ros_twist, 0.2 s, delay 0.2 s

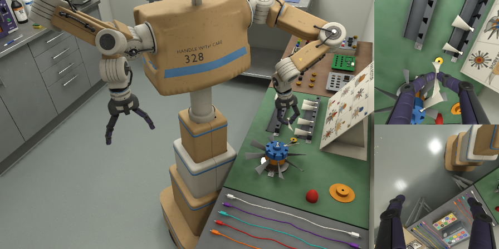R 272 -385 1167, 0 0 -100, 0 100 0, 126, tips 0 -74 146, 0 74 147. L 244 314 904, 11 20 -97, 42 88 23, 0, tips 0 6 145, 0 -8 146. Base. Camera 1056 -497 1809, -72 28 -63, 42 90 -8

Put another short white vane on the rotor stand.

right_twist: {linear: {x: 0.000, y: -0.003, z: -0.001}, angular: {x: 0.00, y: 0.00, z: 0.00}}
right_gripper: {position: 0.126}
right_thumb: {thumb_x: 0.000, thumb_y: 0.000, thumb_z: 0.000}
right_index: {index_x: 0.000, index_y: 0.000, index_z: 0.000}
left_twist: {linear: {x: 0.203, y: -0.139, z: 0.019}, angular: {x: -0.03, y: 0.00, z: 1.64}}
left_gripper: {position: 0.000}
left_thumb: {thumb_x: 0.000, thumb_y: 0.000, thumb_z: 0.000}
left_index: {index_x: 0.000, index_y: 0.000, index_z: 0.000}
cmd_vel: {linear: {x: 0.000, y: 0.000}, angular: {z: 0.00}}
